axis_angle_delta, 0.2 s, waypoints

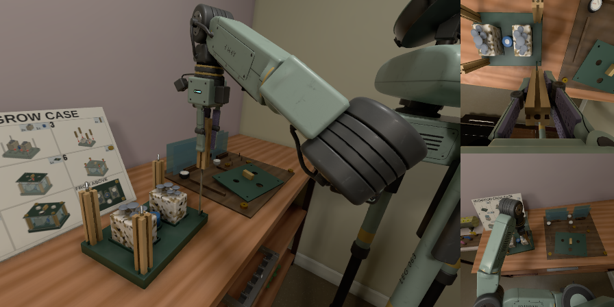R 603 130 237, 0 -1 -100, -10 -100 1, 22. Base. Camera 401 586 395, 27 -90 -34, -94 -32 11

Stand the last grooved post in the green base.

position: 0.0 0.0 -0.5; gripper: 1.1
base: 0.0 0.0 0.0
